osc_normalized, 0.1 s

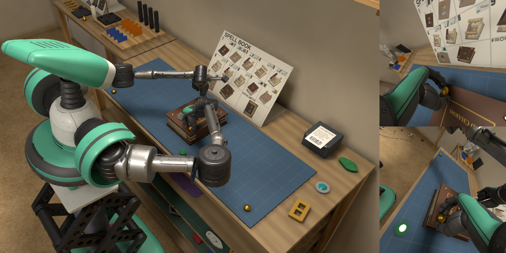R 454 -74 89, 2 -2 -100, 15 99 -1, 24, tips 16 27 125, 24 66 126, 6 66 125, -10 41 61, -22 39 55. L 632 50 89, -2 2 -100, -68 -73 -1, 24, tips 15 -27 124, 24 -66 126, 7 -67 125, -10 -41 60, -22 -40 53. Base. Camera -193 -859 1081, 46 56 -70, 77 -63 0

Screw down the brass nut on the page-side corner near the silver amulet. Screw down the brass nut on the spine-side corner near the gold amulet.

[0.002, 0.000, 0.004, -0.010, 0.002, 0.077, 0.90, 0.006, 0.028, -0.006, 0.000, -0.010, 0.000, 0.000, -0.012, 0.000, 0.000, 0.003, -0.009, 0.000, 0.004, -0.010, 0.001, 0.006, 0.003, 0.000, -0.012, 0.066, 0.87, 0.004, -0.025, -0.006, 0.004, 0.017, 0.000, -0.006, 0.011, 0.000, 0.000, -0.003, -0.017, 0.002, 0.001, -0.013, 0.000, 0.000, 0.000]
